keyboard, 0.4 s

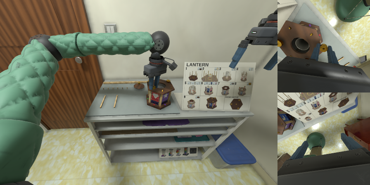R 431 126 349, 0 100 0, 99 0 -16, 110. L 80 269 428, -1 100 0, -83 -1 -55, 25. Base. Camera 446, 0 59 81, 100 0 0

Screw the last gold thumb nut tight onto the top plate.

L> d46 r22 w6 q19 x5
